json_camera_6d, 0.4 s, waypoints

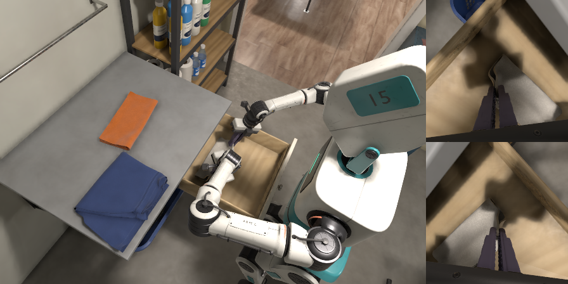R 93 6 1392, -39 55 74, 90 4 44, 6. L 5 143 1289, -23 30 92, -33 -92 22, 7. Base. Camera 1201, 12 -54 -83
{"right": {"position": [0.093, 0.006, 1.392], "rotation": [-0.214, -0.837, 0.503, 0.896, 0.037, 0.443], "gripper": 0.006}, "left": {"position": [0.005, 0.143, 1.289], "rotation": [-0.914, 0.257, -0.314, -0.333, -0.917, 0.219], "gripper": 0.007}, "base": [0.000, 0.000, 0.000]}

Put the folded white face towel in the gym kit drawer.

{"right": {"position": [0.106, 0.024, 1.405], "rotation": [-0.214, -0.837, 0.504, 0.883, 0.055, 0.467], "gripper": 0.007}, "left": {"position": [0.018, 0.161, 1.301], "rotation": [-0.914, 0.259, -0.313, -0.328, -0.924, 0.194], "gripper": 0.008}, "base": [0.000, 0.000, 0.000]}
